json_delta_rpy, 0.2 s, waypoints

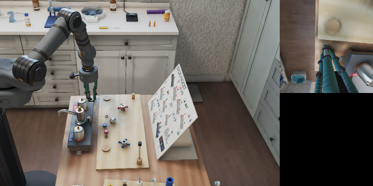R 401 212 16, 0 0 -100, 75 -66 0, 32. Base. Camera 532 -1168 1093, 9 79 -60, 100 -8 4

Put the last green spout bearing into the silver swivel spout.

{"arm": {"position": {"x": 0.0, "y": 0.0, "z": 11.0}, "grip": 0.21}, "base": {"forward": -0.2, "left": 0.0, "turn_left": 0.0}}
